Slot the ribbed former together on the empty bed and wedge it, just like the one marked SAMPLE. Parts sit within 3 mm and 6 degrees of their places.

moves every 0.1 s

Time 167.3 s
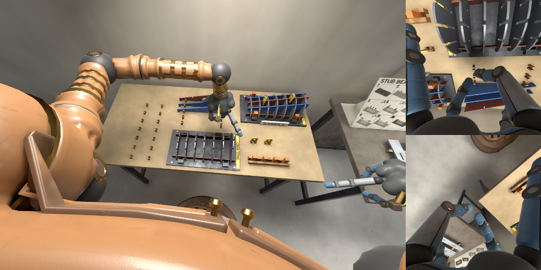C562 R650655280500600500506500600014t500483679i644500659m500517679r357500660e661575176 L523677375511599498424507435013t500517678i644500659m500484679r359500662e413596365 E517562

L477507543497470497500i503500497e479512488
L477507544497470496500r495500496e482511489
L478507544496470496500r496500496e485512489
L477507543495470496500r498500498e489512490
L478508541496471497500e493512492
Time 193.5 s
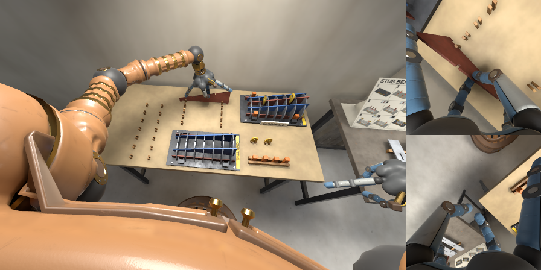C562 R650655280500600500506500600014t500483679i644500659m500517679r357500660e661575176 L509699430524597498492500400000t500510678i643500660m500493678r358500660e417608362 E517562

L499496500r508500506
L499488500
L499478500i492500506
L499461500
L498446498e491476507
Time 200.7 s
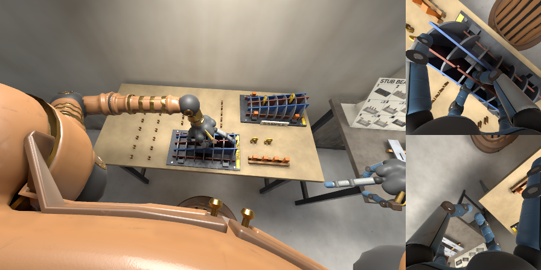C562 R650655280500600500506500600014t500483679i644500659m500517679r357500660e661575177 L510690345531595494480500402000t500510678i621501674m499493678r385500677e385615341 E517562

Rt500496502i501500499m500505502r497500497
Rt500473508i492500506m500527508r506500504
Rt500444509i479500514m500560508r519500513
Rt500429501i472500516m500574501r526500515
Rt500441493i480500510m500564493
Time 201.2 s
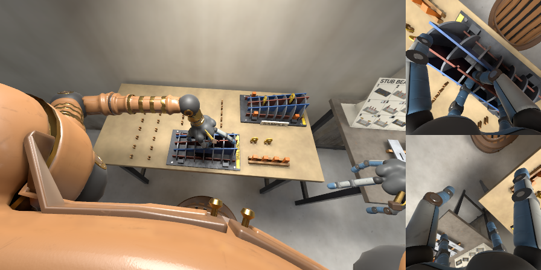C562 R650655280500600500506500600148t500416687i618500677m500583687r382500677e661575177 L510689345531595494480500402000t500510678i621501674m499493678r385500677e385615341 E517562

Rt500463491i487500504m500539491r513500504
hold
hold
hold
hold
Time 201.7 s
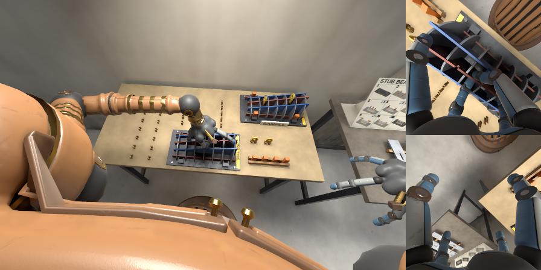C562 R650655280500600500506500600196t500390679i609500679m500609679r390500679e661575177 L510689345531595494480500402000t500510678i621501674m499493678r385500677e385615341 E517562

Rt500511500i495500500m500495500r506500500 L499503499500500503500t500486491i497500501m501521486
Rt500512500i489500500m500489500r511500500 Lt500501500i500500499m500501500
Rt500510499i489500499m500490499r511500499 L499502499i499500500m500499500
Rt500507499i490500499m500490499r511500499 L499500499t500501500i499500501m500499500
Rt500505500i489500500m500490500r511500500 L499493499t500501499m500499499
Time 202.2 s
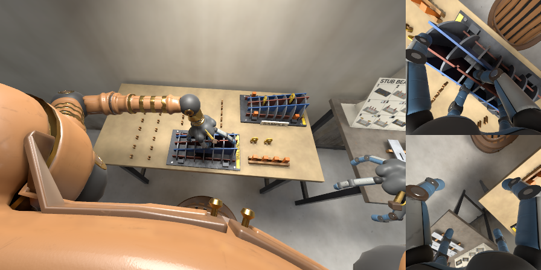C562 R650655280500600500506500600170t500405679i595500679m500595679r406500679e661575177 L510689345529595494480500402004t500512678i622500674m499489679r385500677e385615341 E517562

Rt500505500i488500500m500488500r513500500 L500483499t500502499m500498499
Rt500506500i488500500m500488500r513500500 L501470500t500504500m500497499
Rt500507500i489500500m500489500r512500500 L506462500t500503500i502500499m500496499r498500499e510483517
Rt500507500i488500500m500488500r512500500 L523468502500499503500t500501501i513500492m501496501r485500492e532486530
Rt500508500i488500500m500488500r512500500 L542479504501498505500t500500501i518500488m501497501r479500489e556493538
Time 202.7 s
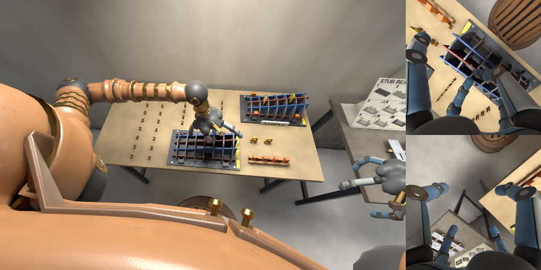C562 R650655280500600500506500600141t500416679i576500679m500577679r425500679e662575177 L517674346526596494481499402011t500516678i628501670m499485678r376500673e392609350 E517562

Rt500509500i488500500m500488500r512500500 L554490506501498506500t500501501i518500488m501498501r480500488e570506533
Rt500509500i488500500m500488500r512500500 L556497506501498506500i513499491r486500490e573508526
Rt500509500i488500500m500488500r512500500 L556500505501498506500i507499494r491500493e573502523
Rt500509500i488500500m500488500r512500500 L556499505501498506500i503500497m500499500r492500493e573496519
Rt500511500i488500500m500488500r512500500 L557499505502497505500i501500499r496500496e574492514
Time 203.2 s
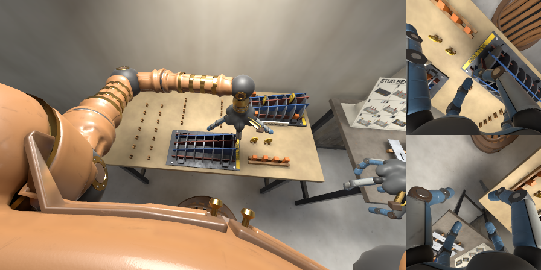C562 R650655280500600500506500600108t500431679i558500679m500558679r443500679e660575176 L548673349513599496485498401014t500517679i642500662m500484678r355500659e431610364 E517562

Rt500512500i488500500m500488500r512500500 L559499506502497505500i505500496r498500498e575488510
Rt500512500i488500500m500487500r512500500 L560499507502497505500e574486505
Rt500512500i488500500m500487500r512500500 L560499507502497505500i503500497e575486498
Rt500512500i488500500m500487500r512500500 L560500507502498505500e574486492
Rt500512500i487500500m500487500r512500500 L559501507502498505500e573485487
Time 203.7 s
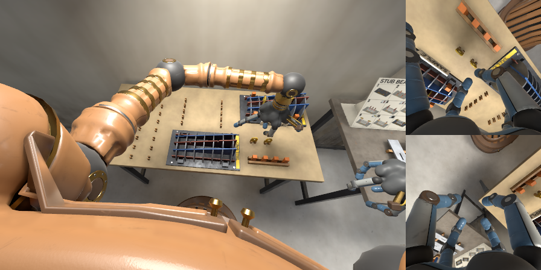C562 R649656280500600500506500600069t500450679i539500679m500539679r462500679e660575176 L581673353501600498490498401014t500517679i646500657m500483678r355500658e472602365 E517562

Rt500512500i487500500m500487500r512500500 L548512506502498504500e560497482
Rt500512500i487500500m500487500r512500500 L533526505502498502500e541510480
Rt500512500i494500500m500493500r506500500 L516533503502499500500
Rt500513499i495500499m500495499r505500499 L503531502
Rt500507500i497500499m500497499 L497524501
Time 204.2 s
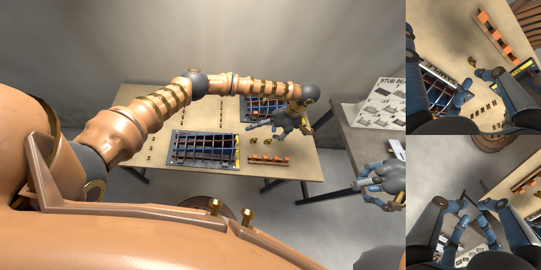C562 R649655280500600500506500600036t500470679i526500679m500525679r474500679e660575177 L593687354496600499493498400014t500517679i646500657m500483678r355500658e491605357 E517562

Rt500507496i485500493m500485493r515500493 L497514501
Rt500502500i499500500m500499500r501500500 L499506500
Rt500502499i497500499m500497499r502500499
Rt500510496i488500493m500487493r512500494
Rt500500501i504500502m500504502r496500502 L498499500
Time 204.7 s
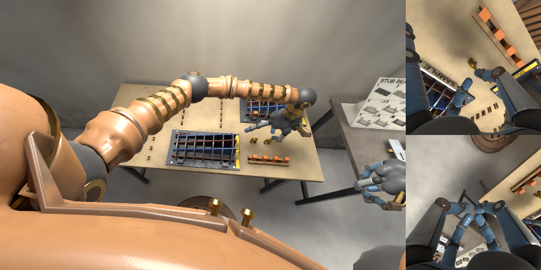C562 R649655280500600500506500600014t500479675i514500673m500513674r486500674e660575176 L593690355497600499492499400014t500517679i646500657m500483678r355500658e491608356 E517562

Rt500500501i500500501m500501500r500500501
Rt500494503i510500505m500511505r490500505
Rt500499501 L498501500
Rt500500501 L499507500500500499500
L499514500501500498500
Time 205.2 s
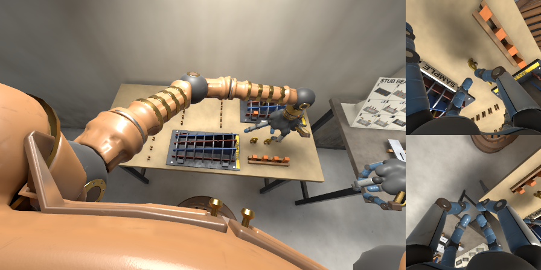C562 R649655280500600500506500600029t500475678i523500678m500523679r477500679e660575176 L593691355498600499492499400014t500517679i646500657m500483678r355500658e491608356 E517562

L499521501501500498500e501508495
L498523500e502507495
L498519500
L499512499
L499505499
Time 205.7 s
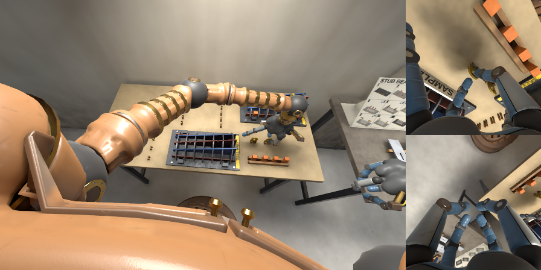C562 R649655280500600500506500600028t500476679i524500679m500524679r476500679e660575176 L593702355499600500492500400014t500517679i646500657m500483678r355500658e491612354 E517562

hold
hold
Lt500496500m500503500
L499500500t500495500m500504501
Lt500495500m500504500
Lt500495500m500505500
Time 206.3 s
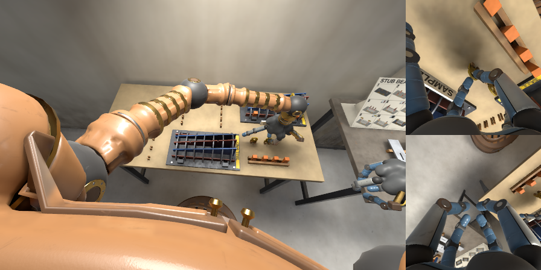C562 R649655280500600500506500600028t500476679i524500679m500524679r476500679e660575176 L593702356500600500492500400007t500512679i646500657m500486679r355500658e491613354 E517562

L498499499t500495500m500506500
L498499499m500506500
Lt500494496i499500501m500510494r501500501
Lt500483488i493500506m500525481r506500505
L499499499t500473480m500538468r508500506
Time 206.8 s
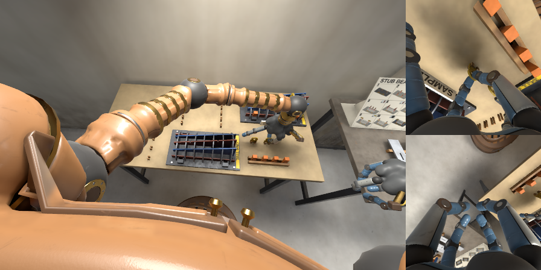C562 R649655280500600500506500600028t500476679i524500679m500524679r476500679e660575176 L593702355500600500492500400000t500509679i644500659m500490679r356500659e490613354 E517562

L499496499t500472479i492500506m500540466r508500506
L499488500i492500506r508500506
L499480500i492500506m500540466r508500505
L499466499i492500505r508500505
L498453499i492500505r508500505e499480510
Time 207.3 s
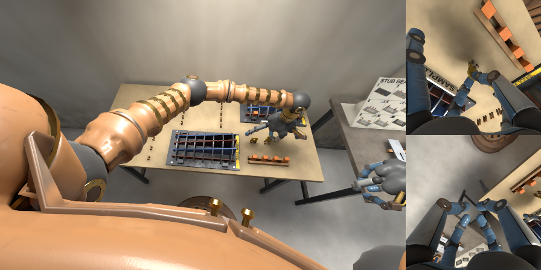C562 R649655280500600500506500600028t500476679i524500679m500524679r476500679e660575176 L593694355500600500492500400000t500508678i632500669m500490679r370500669e489610356 E517562

L498443500i492500505r508500505e501473512
L496440499500501500500i492500505r508500505e498471513
L484443498499506500500i491500505r509500504e489475515
L468452497499513501500i494500503r508500504e476482516
L453470496499519501500e461489517
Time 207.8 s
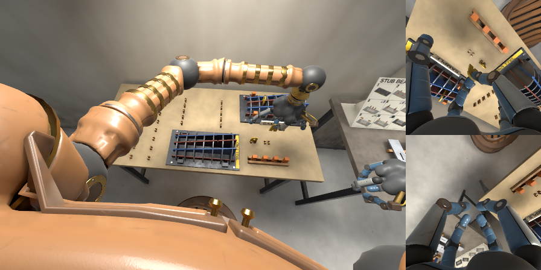C562 R649656280500600500506500600028t500476679i524500679m500524679r476500679e660575176 L586664355501600501483501402000t500508678i619500676m500490679r382500676e481597364 E517562

L442486495499523501500i497500501e451497515
L437496495499525501500e446501512
L436499494499526501500e445501509
L437500494499526501500e445499506
L437500494499525501500e444497503
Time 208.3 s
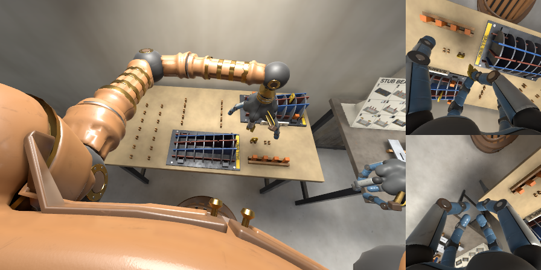C562 R649655280500600500506500600028t500476679i524500679m500524679r476500679e660575176 L555661352502600501440502420000t500508678i616500677m500490679r385500677e451597370 E517562

L436500494499525502500e443496500
L436500494499526502500e443494497
L437500495499526501500e442491494
L437500495499525501500e441489491
L436500494499525501500e440488486
